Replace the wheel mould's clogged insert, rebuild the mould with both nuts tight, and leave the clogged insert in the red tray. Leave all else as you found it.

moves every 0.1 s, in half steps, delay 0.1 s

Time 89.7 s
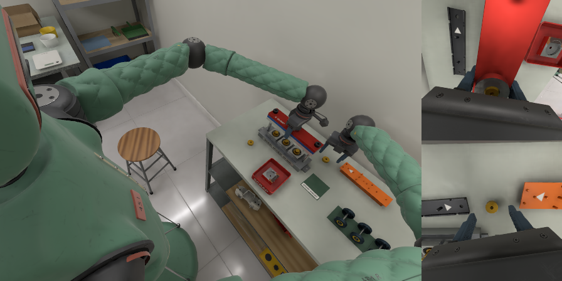C554 R646686366500600500574500433072e605590251 L596668384500600500419500442058e480601435

L498496501
L498498501e515512487
L498496501e512506490
L496494499e512508490
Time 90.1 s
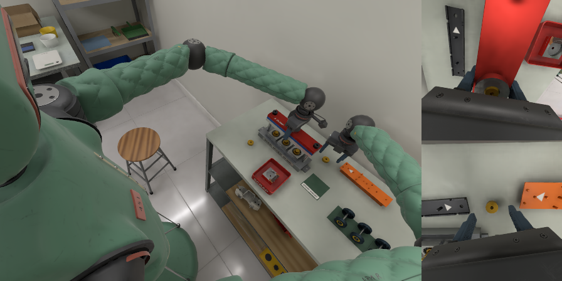C554 R646686366500600500574500433072e605590251 L597670384500600500419500442058e480602435

L496496499e512512490
L498496499e515514487
L498498501e515514487
L498496501e510508491
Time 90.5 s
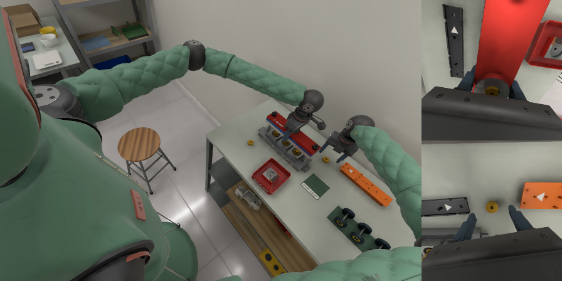C554 R646686366500600500574500433072e605590251 L597672384500600500419500442058e480604435

L496496501e512510490
L496496499e512510490
L496496499e515512487
L498498499e515512487
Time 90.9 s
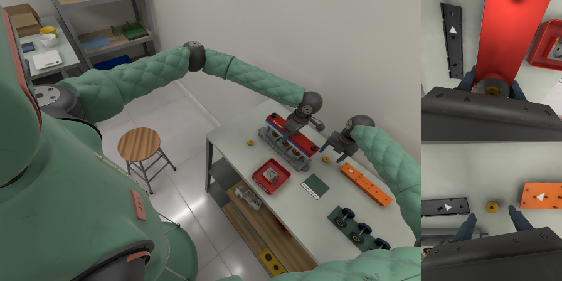C554 R646686366500600500574500433072e605590251 L596675384500600500419500442058e480605435

L498496501e515512487
L496498499e510512491
L496498499e510512491
L496500499e510510491
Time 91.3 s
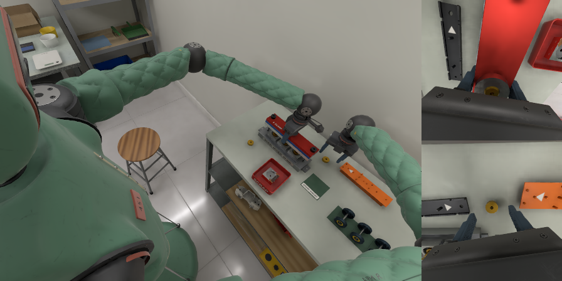C554 R646686366500600500574500433072e605590251 L597677384500600500419500442058e480606434

L496496499e515512487
L496496499e513512488
L496496499e515512487
L496498499e515512487
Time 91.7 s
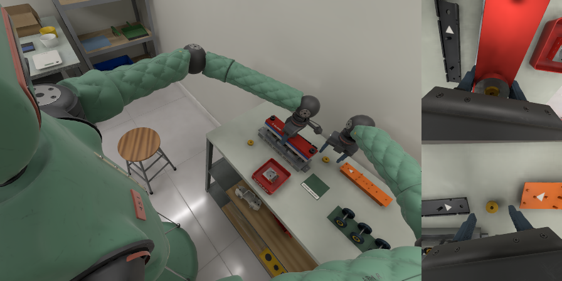C554 R646686366500600500574500433072e605590251 L597680384500600500419500442058e480607434

L496498499e515514487
L496498499e510510491
L496498499e515512487
L496498499e515512487
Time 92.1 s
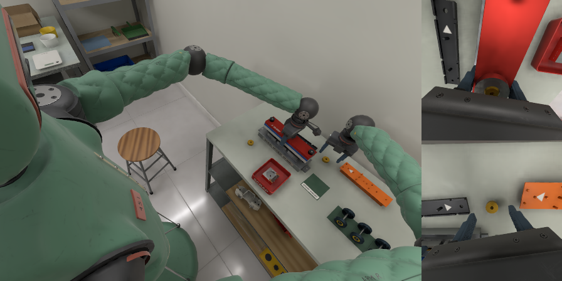C554 R645686366500600500574500433072e605590251 L597682384500600500419500442058e480609434

L496498499e513512488
L496498499e515512487
L496498499e515512487
L496498499e515512487
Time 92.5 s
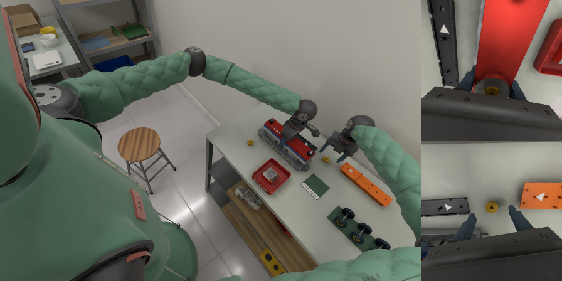C554 R646686366500600500574500433072e605590251 L597685384500600500419500442058e481610433

L496498499e515512487
L496502499e513512488
L496506499e513514488
L496510499e511516488
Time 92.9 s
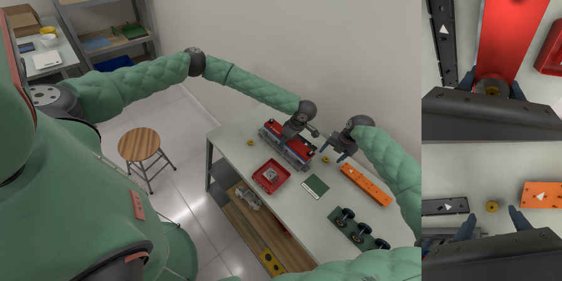C554 R645686366500600500574500433072e605590251 L597685384500600500419500442058e481610433

R498498501 Le511516488
hold
L496488501
hold
